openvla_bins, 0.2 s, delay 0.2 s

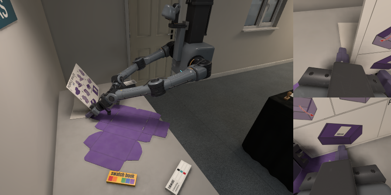R -377 67 1235, -72 61 34, -9 -56 82, 0. L -427 131 1136, -77 51 38, 4 -55 84, 0. Base. Camera 760, 2 -84 -55

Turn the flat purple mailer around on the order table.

128 128 128 128 128 128 0 128 128 128 128 128 128 14 128 128 128
